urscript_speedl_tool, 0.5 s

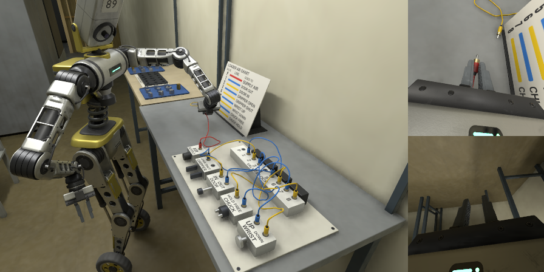R -482 786 718, 33 81 -48, 82 0 57, 26. L 10 541 1241, -16 67 73, 98 0 21, 11. Base. Camera 1491, 0 49 87, 100 0 0

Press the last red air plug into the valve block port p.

speedl(in_tool([0.000, 0.000, 0.000, 0.00, 0.00, 0.00]), a=5) # right
rq_move(196) # right
speedl(in_tool([0.019, 0.005, -0.047, -0.04, -0.12, -0.07]), a=5) # left
rq_move(255) # left
set_base([0.000, 0.000, 0.000])
